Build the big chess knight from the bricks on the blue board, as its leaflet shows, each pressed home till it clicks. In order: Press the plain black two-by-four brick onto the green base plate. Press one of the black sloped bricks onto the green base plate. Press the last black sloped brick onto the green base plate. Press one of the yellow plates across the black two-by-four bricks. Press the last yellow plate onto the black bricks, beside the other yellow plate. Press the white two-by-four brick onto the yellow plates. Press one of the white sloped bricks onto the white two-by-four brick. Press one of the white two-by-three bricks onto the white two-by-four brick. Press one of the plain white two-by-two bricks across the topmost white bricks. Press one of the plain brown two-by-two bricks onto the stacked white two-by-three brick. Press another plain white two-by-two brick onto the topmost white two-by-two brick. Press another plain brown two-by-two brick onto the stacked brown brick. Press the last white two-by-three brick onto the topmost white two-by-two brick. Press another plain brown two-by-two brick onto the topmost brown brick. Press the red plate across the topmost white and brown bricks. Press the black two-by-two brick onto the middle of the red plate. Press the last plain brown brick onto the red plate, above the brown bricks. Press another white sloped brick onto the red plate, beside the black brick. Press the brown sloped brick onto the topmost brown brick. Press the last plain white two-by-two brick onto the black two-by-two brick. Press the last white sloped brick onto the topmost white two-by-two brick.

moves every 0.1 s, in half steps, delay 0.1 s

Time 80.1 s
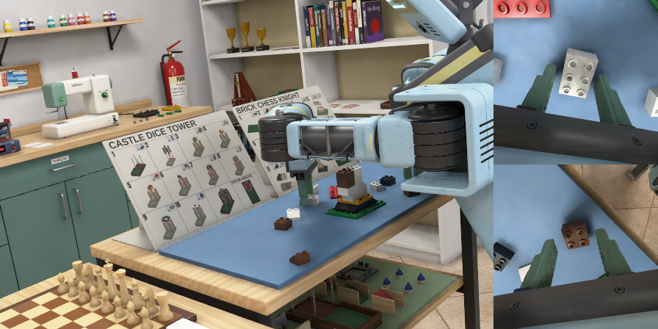C513 R597614630500600500519500402048e653541680 L528622639500600500465500406041e512561563

hold
L500496500
L504474498500494500500
L508450494500486500500e497470497
L522434481500464500500e492454486
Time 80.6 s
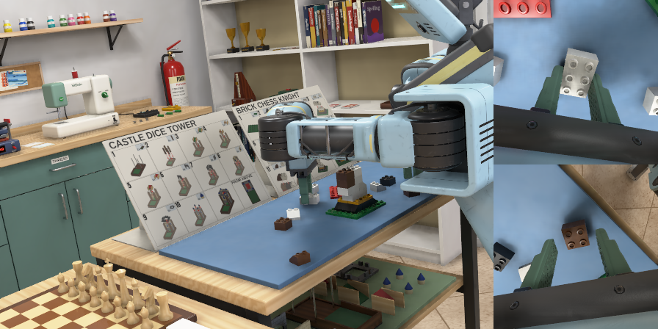C513 R597614630500600500519500402048e653541680 L528620638500600500467500406031e511560563

L538428468500444500500
L549428458500436500500
L554436454499434498500
L558438452499434498500
L560442449499436498500e496458482
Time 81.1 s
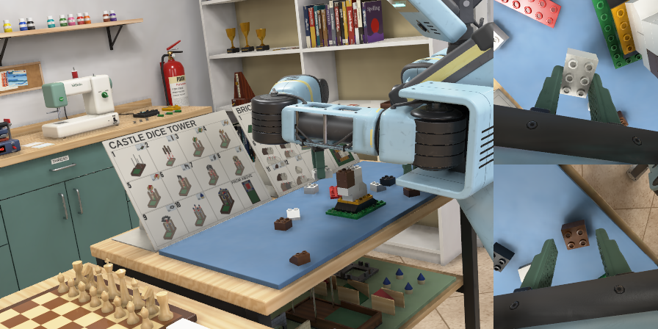C513 R597614630500600500519499402048e653541680 L538601630500600501516501401031e509549558

L563450446497434499500e500454485
L563462446497436499500e501464488
L552490459499454498500e502480495
L534518474499476498500
L515518489499490498500
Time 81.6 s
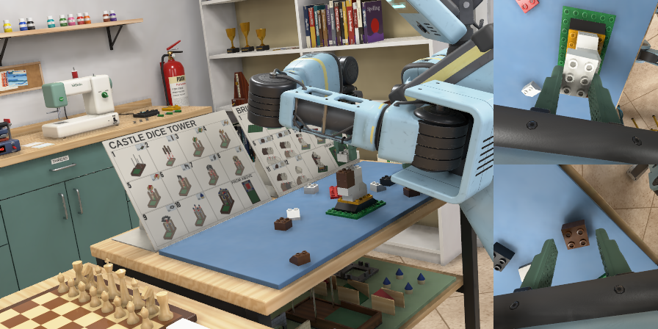C513 R597614630500600500519500402048e653541680 L554591616500600500566500425031e508539554

hold
L500500500
hold
R500504500
R496520500500498500500 L499506498
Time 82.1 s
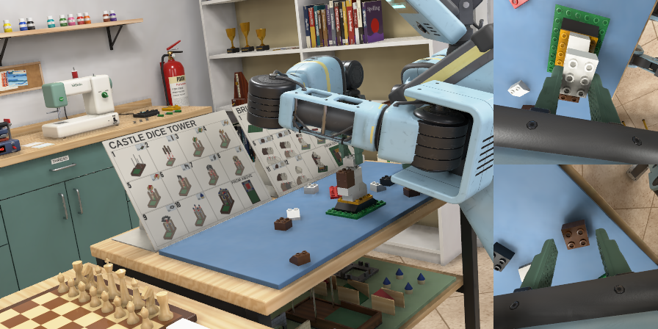C513 R597614630500600500519500402048e653541680 L556593615500600500569500428031e508540554

R494536501500496500500 L499510498
R496540500 L501508502
R498532501e488508499 L502504505
R498518501e493502499 L500504504
R500504500 L496502502
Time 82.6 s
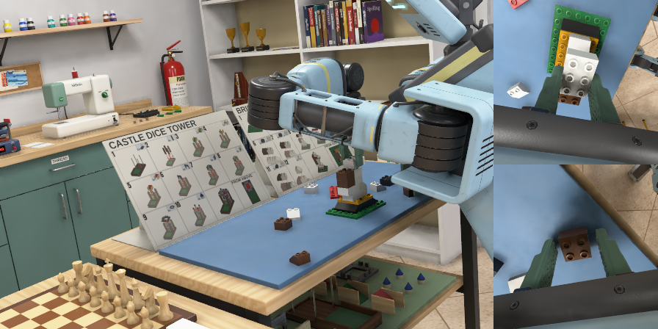C513 R596623630500600500521500402048e650545680 L556594615500600500569500428031e508541555

L497502499
L500504496501500502500
L500514496
L500524500
L500522500
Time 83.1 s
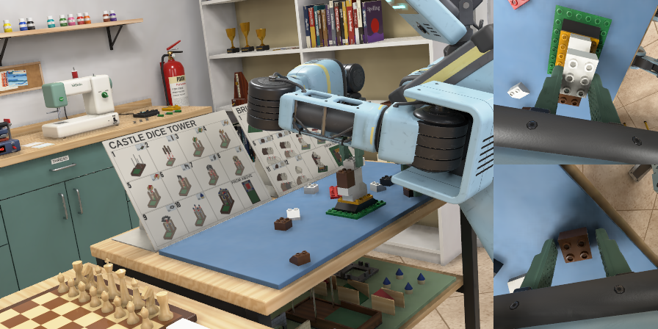C513 R596623630500600500521500402048e650545680 L556595615500600501569501428031e508541554

hold
L500512500
L499504498
L499502498
hold
hold
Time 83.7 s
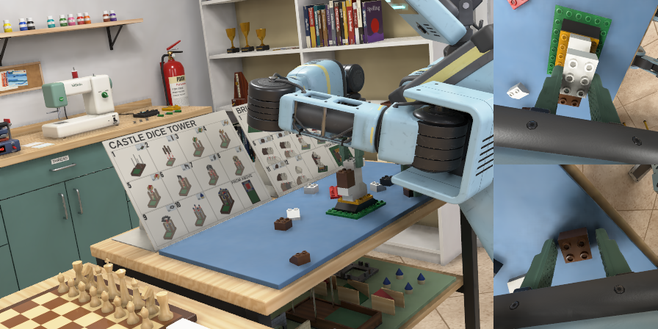C513 R596623630500600500521499402048e650545680 L556595615500600500569500428031e508542555

R498500501502500499460 L500502500500500500517
R498500501502500499460
R500500500500500500460
R500500500499500503468
L500500500
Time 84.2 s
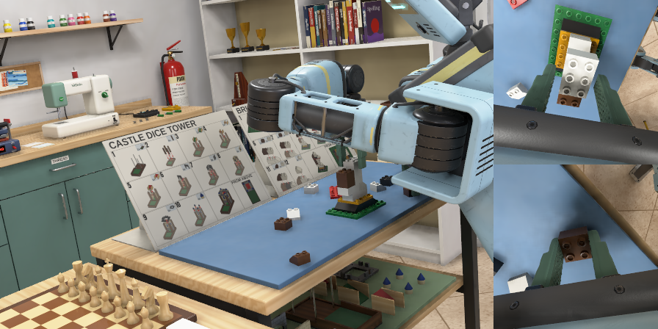C513 R596623630500600500521500402031e650545680 L556595615500600500569500428048e508542555

R500500500500500500500
R500488500 L497484499
R499466498500498500500 L493458499500498500500
R488438492500490500500 L466454493500488500500
R467414484500480500500 L418476484500472500500e473488449
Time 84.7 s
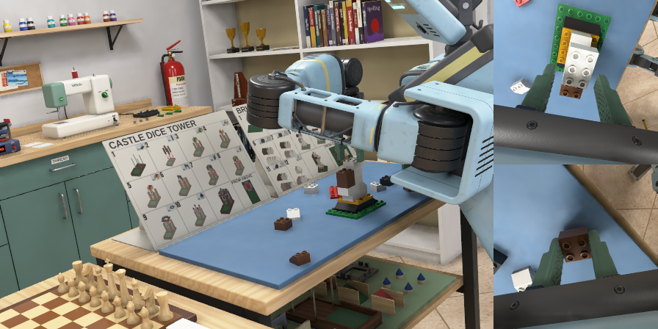C513 R596618629500600500522500402031e651543680 L555590615500600501570501429048e508540554

R446406476501476497500 L383506478499460498500e460506430
R433412468501474497500 L373526476500456500500e463516431
R425420465499472498500 L380538477500456500500
R420424463500472500500 L383544478500458500500
R413432462500472500500e425466455 L387552478498458501500
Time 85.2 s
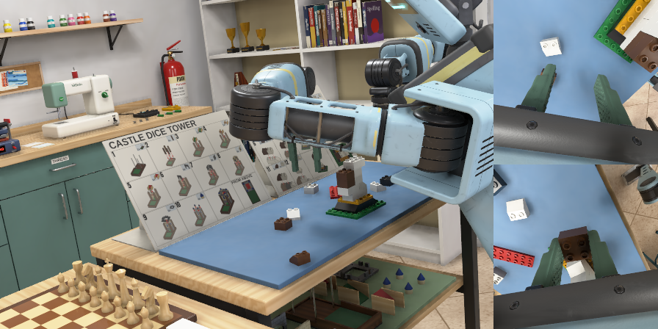C513 R579594622501600500545500411031e638531673 L524594609501600500592500460048e499542537

R407442458500472500500 L393562480499458503500
R404460457500474500500 L414560484501466502500
R404488457501474502500 L448552490500478500500
R422516467499478503500 L476536495500490500500
R455542483499486503500
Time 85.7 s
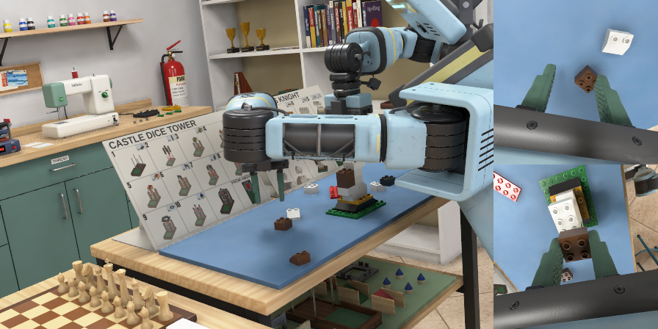C513 R554584610501600500566500425031e616527659 L502609604501600500599499489048e495551528

R482550495501492502500 L500502500501500502500
R497544499
R500530500
hold
hold
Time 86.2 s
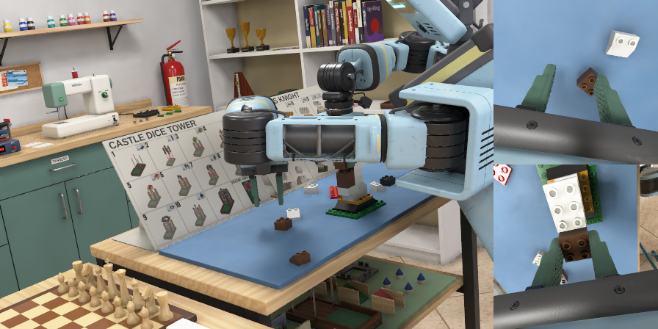C513 R550594609500600501570500429031e610533656 L502610604500600500599500489048e494552527

hold
hold
R502506499
R504510500
R504508505e505494502
R503502507e505494502
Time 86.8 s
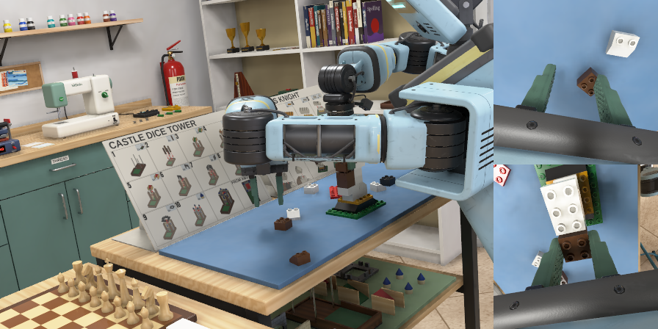C513 R550595609500600500570500429031e610534657 L502610604500600500599500489048e494552527

R500502504
R496502502 L501500502
R498502496
R501504493
R500514496
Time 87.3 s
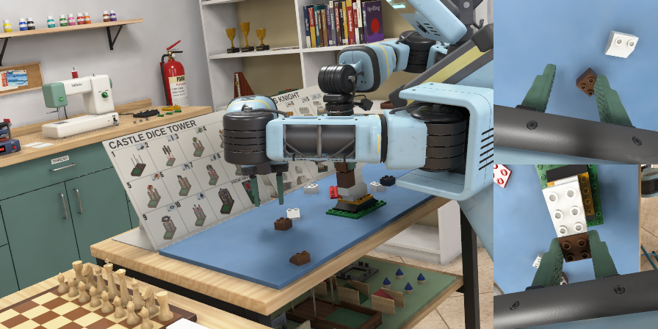C513 R550595609500600501570500428031e610533657 L502610604500600500599500489048e495552527

R500524500
R500522500
R500518500
R500510500
R500504500
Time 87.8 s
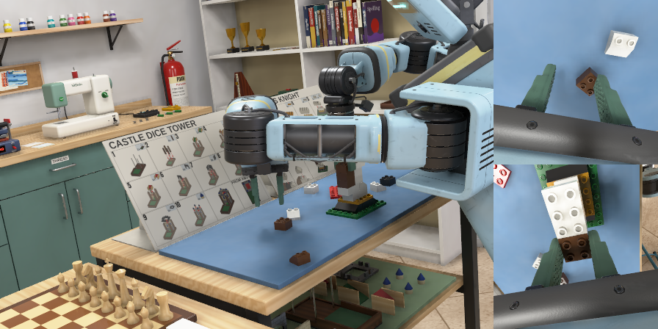C513 R550596609500600501570501428031e610533657 L502610604500600500599500489048e495552527

R499502498
hold
hold
R500502500498500501517
hold
hold
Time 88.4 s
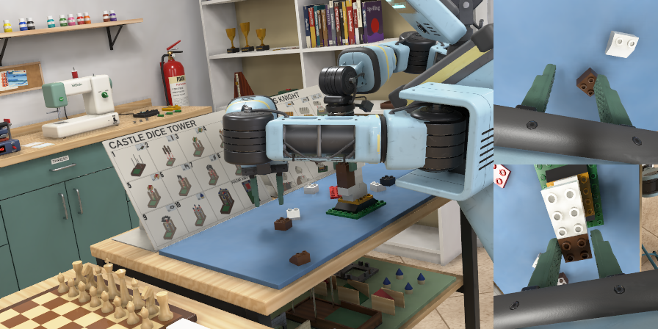C513 R550596609500600500570500428043e610533657 L502610604500600500599500489048e495552527

hold
R500494500 L503500501
R500474500 L515500515e505490515
R505454506 L532500532
R531456536 L544500546
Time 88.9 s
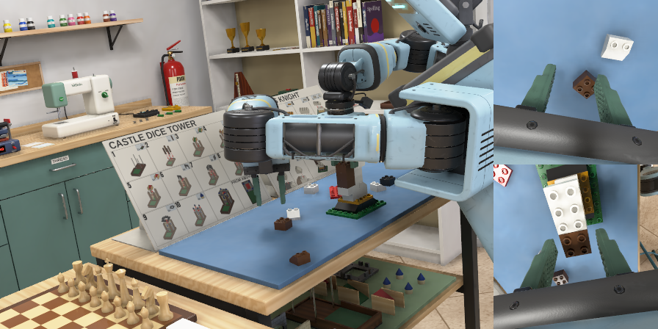C513 R550592609499600500570500428048e611533657 L504610606500600500599500489048e495551529

R557472569499498498500 L555502554
R570494589 L563502562
R572516593500498500500e591510558 L566500565e531496569
R573528590 L567500567e536494571
R572530588500498500500 L567500567e541500572
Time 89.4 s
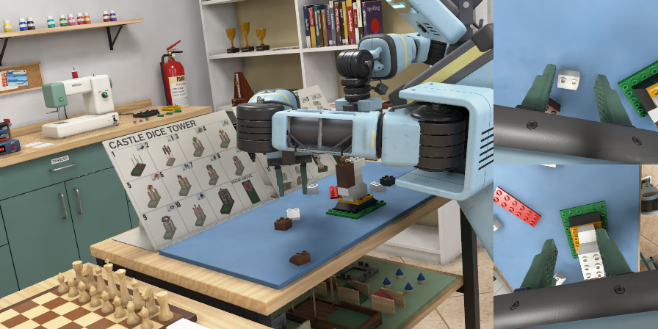C513 R566590630499600500571500429048e629532669 L520610622500600500599500489048e501551546

R572534588 L569504566e546506574
R570536589501498497500 L567504567e551500569
R569542587501498497500 L566504565
R567542586500498500500 L563504564
R568544584500498500500 L561508558
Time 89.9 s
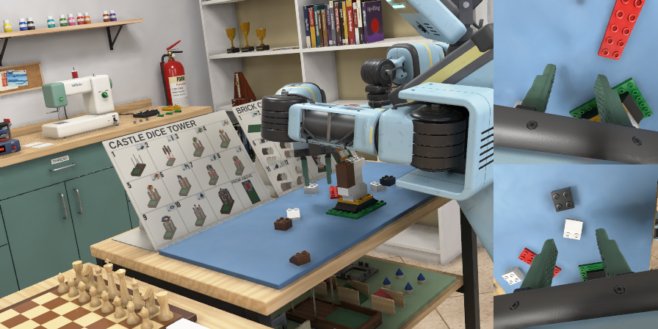C513 R586600654500600500572500431048e656540680 L538611641500600500599500489048e514551565

R564544579502498499500 L553508551
R548538559502498499500e556518499 L539510539
R530528537 L526510528
R513514518 L512506512
hold
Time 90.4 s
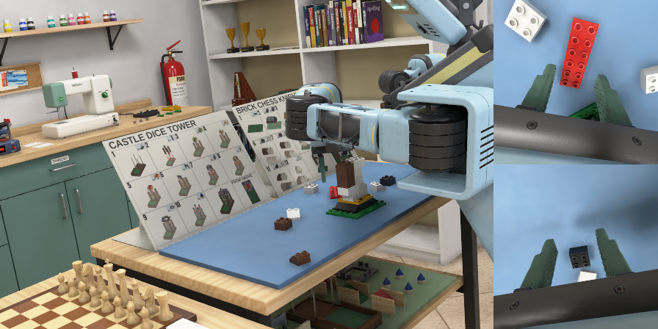C513 R598610670500600500573500432048e674547681 L550613652500600500599500489048e527555578

L500500500
hold
R500500500 L500504500
L498524501
L496544502500502500500e501520502
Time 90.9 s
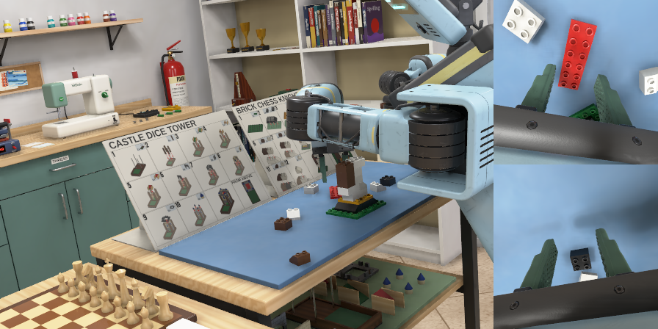C513 R599610670500600500573500432048e675548681 L550614652500600500599500489048e528555578

L496548502e504516505
L498536501e503512503
L500520500e500512500
hold
hold
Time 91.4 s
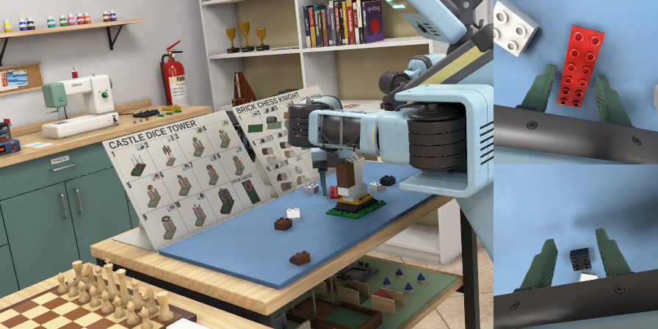C513 R599610670500600500573500432048e675548681 L549623652500600500599500488048e528559578

hold
L500500500500500500460
L500500500500500500460
L500500500501500502461
hold
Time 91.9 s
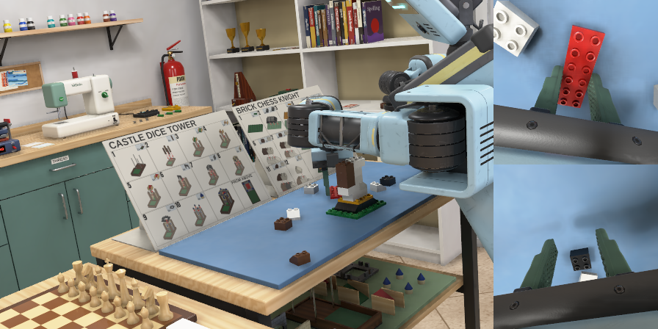C513 R599610670500600500573500432048e675548681 L549623652500600500599500488031e528559578

L500498500
L500478500500504500500
L499450498500508500500
L501418488500520500500
L505398476499534498500e484440483
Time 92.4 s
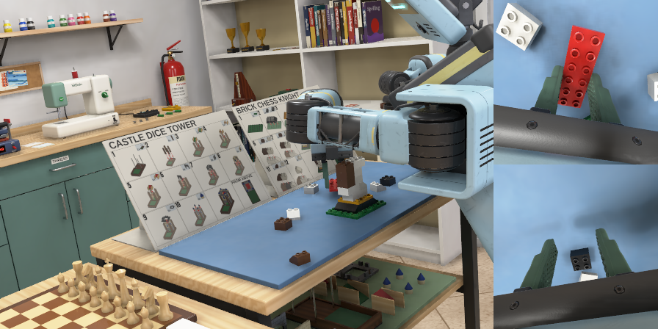C513 R598610670500600500573500432048e675548681 L549616652500600500599501483031e527557578

L506396456499540498500
L510406434498542501500
L512424414498542501500
L515440401497542499500
L516462392497542499500e449476435
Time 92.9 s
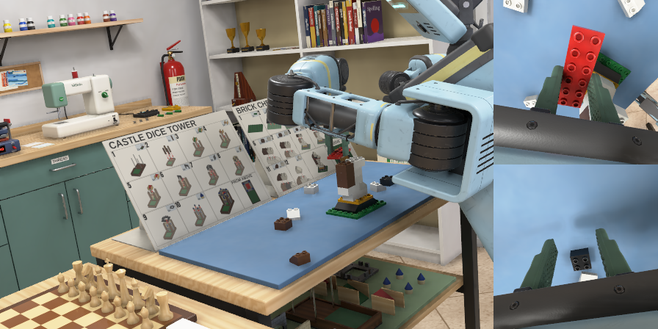C513 R599610670500600500573500432048e675547681 L552591635499600501585501447031e518542568

L516480394497540499500
L514502417497526499500
R500500500 L508516448499512498500
L503516477
hold
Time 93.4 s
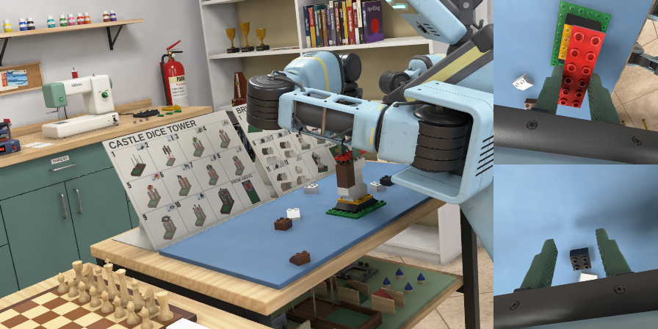C513 R599610670500600500573500432048e675548681 L555589614500600501569501428031e507540553

L500502500498500501500
hold
hold
L501506497
L503510497
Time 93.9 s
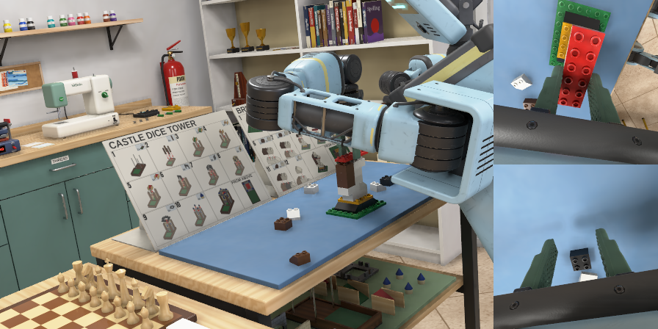C513 R599610670500600500573500432048e675548681 L555589613500600500569500428031e507541553

L503508501
L502504505
L500504504
L496504502
L497504497
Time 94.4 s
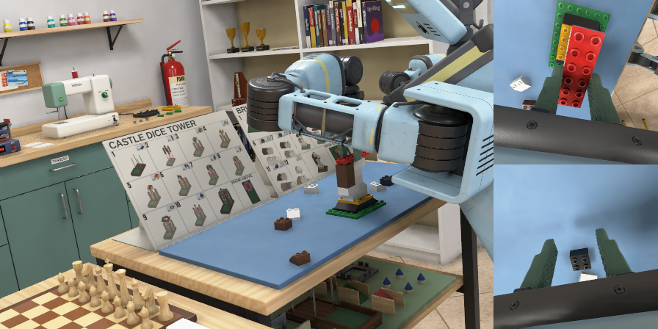C513 R599610670500600500573500432048e675548681 L555590614500600500569500428031e507541554

L499508494
L500522496
L500536500
L500538500
L500530500
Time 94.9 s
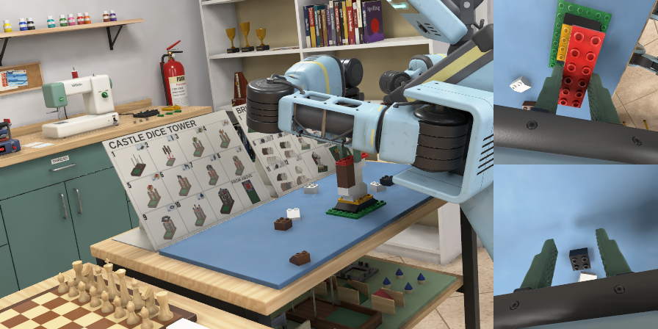C513 R599610670500600501573501432048e675548681 L555591613499600501569501428031e507542553

L500518500
L499506498
L501504497
hold
hold
hold
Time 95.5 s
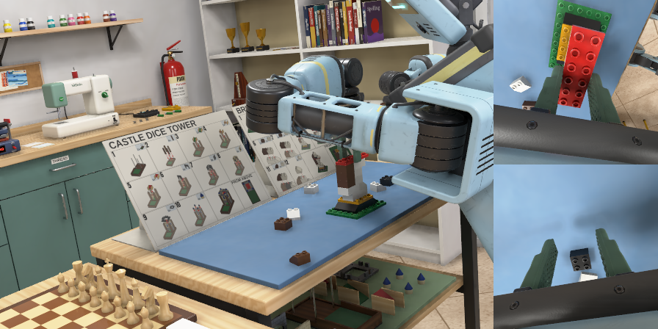C513 R599610670500600500573500432048e675548681 L555591613499600501569501428031e507542553

L502502499499500498517
hold
L500502500
hold
R497500499 L497496499e501490497
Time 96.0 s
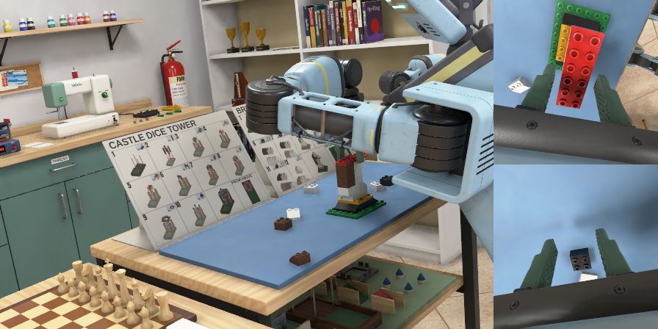C513 R599610670500600500573500432048e675548681 L555592613500600500569500428048e507543553

R488502488 L492476497
R473504475 L479456492500498500500
R461508461 L443474475500494500500
R454514455 L405504459500490500500
R461518462 L388532451500490500500e454524411
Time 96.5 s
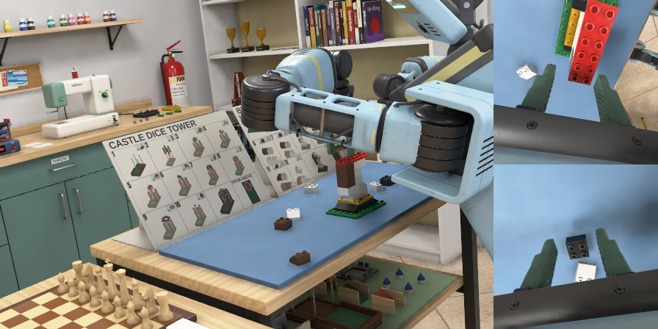C513 R592611664500600500573500432048e668547682 L546586610500600500571500430048e504540548

R477518477 L391546452500490500500
R491512491 L398554453498490501500
L399558455498488501500
L403562458500488500500
L408564460501490502500e488532438
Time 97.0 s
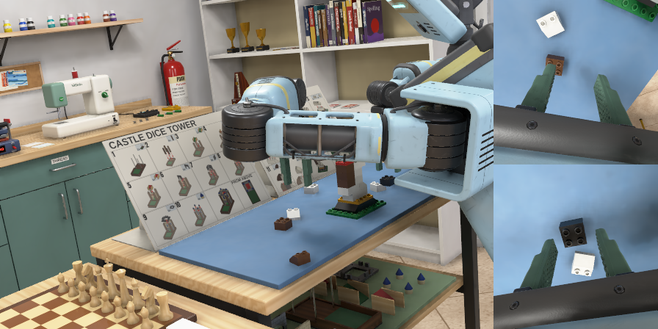C513 R588614660500600500573500432048e661548682 L517600597501600500578500438048e494549525

L432552469499494503500e493520455
L459536481e497512473
L482520493500498500500
hold
L500500500
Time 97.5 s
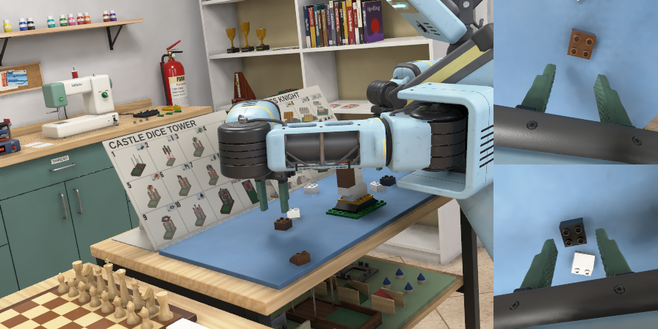C513 R588614660500600500573500432048e661548682 L504610591500600500581500441048e493555515

hold
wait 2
R496520502500502500500
R492540501
R494544501
R498534501
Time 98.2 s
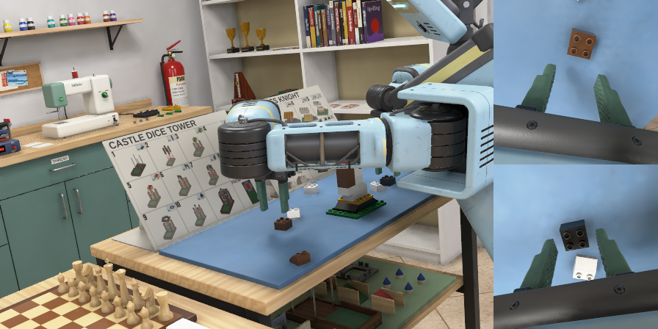C513 R587618660500600500573500431048e660550682 L504610591500600500581500442048e493555514

R500518500
hold
R500500500
hold
R500500500500502500460
R500500500500502500460
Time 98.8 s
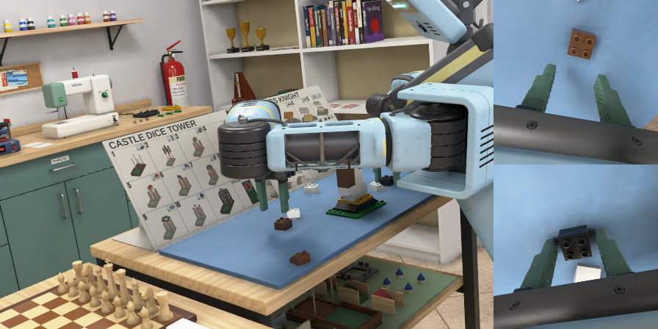C513 R587623660500600500573500431048e659553682 L504610591500600500581500441048e493555515

R500500500500500500462
hold
R500496500
R500476500
R498452496
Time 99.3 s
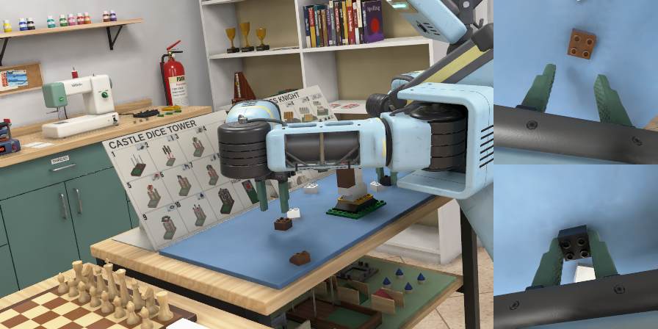C513 R587623660500600500572500431031e659552682 L504610591500600500581500441048e493555515

R487426482e490458493
R475406463e472450491
R462404445499502498500e452450486
R454414431e436450480
R446426423500502500500e427450473
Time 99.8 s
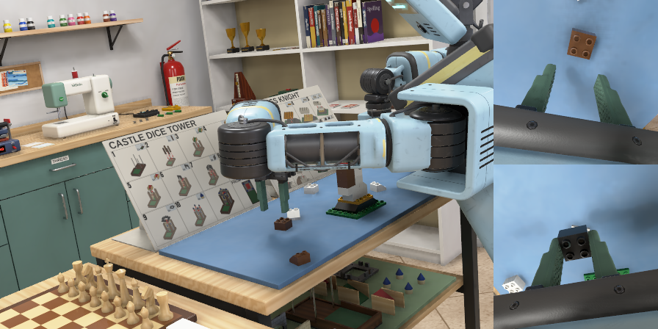C513 R582602653500600500572500430031e654542680 L504610591500600500581500442048e493555515

R441436417e420458468
R439446411500502500500e414460459
R437456408500502500500e413464453
R434470407e413472447
R436486410498502501500e417486447
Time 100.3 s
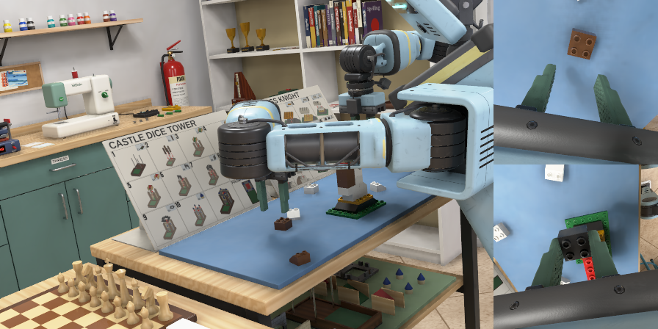C513 R566585629501600501571500429031e631530670 L504610591500600500581500441048e493555515

R454508437e442498462
R476526465
R492522486
hold
hold
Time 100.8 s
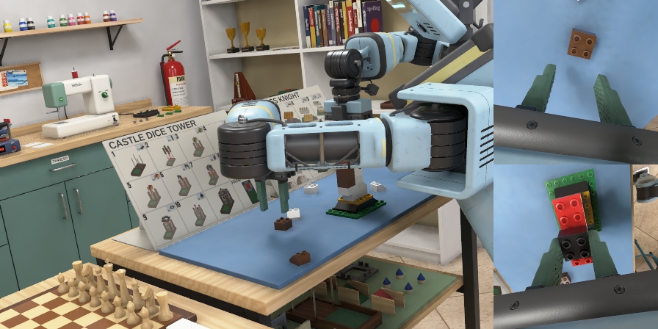C513 R556587614501600500570500428031e617529661 L504610591500600500581500441048e493555515

hold
R500508500
R499512498
R501508502
R502504504
R500502504
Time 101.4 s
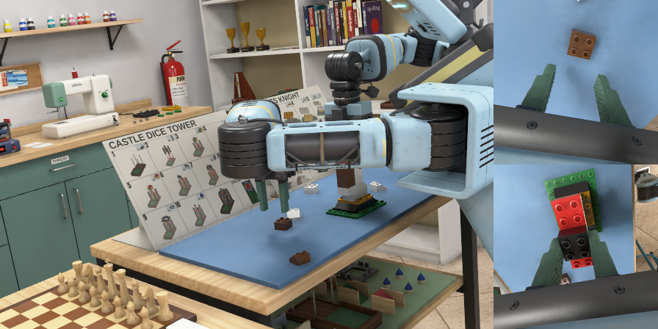C513 R556589614500600500570500428031e617530661 L504610591500600500581500441048e493555515

R496502502
R497502499
R500506496
R501514497
R500524500
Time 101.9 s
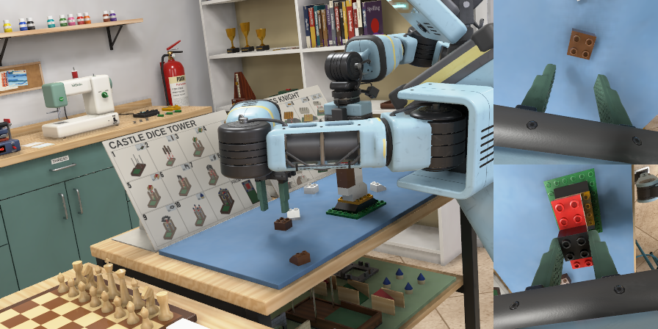C513 R556589614500600500570500428031e617530661 L504610591500600500581500441048e493555515

R500522500
hold
R500512500
R500504500
R500502500
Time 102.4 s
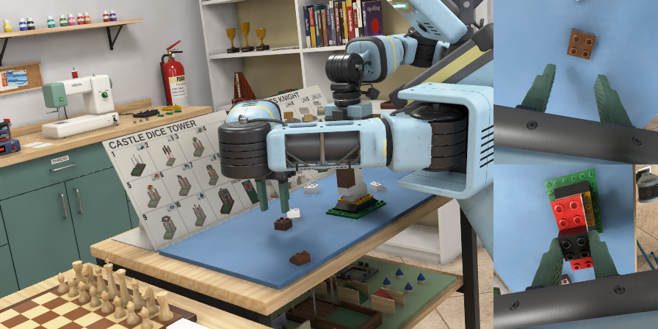C513 R556589614500600500570500428031e617531661 L504610591500600500581500442048e493555515

hold
hold
R500502500500500500517
hold
hold
hold
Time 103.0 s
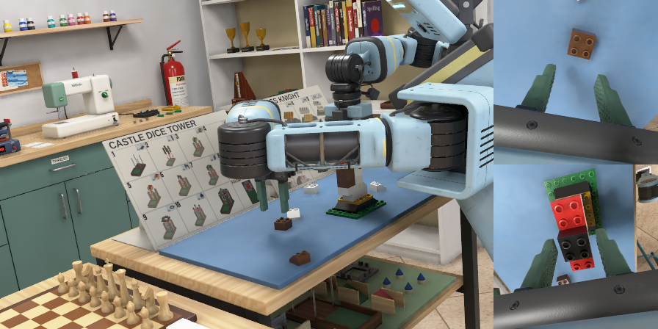C513 R556590614500600500570500428048e617531661 L504610591500600500581500441048e493555515

R500484500 L508502508
R500458500 L521504522
R513452518500506500500 L527510525
R534468553500516500500 L522518521
R549504577500522500500e567502542 L513520514
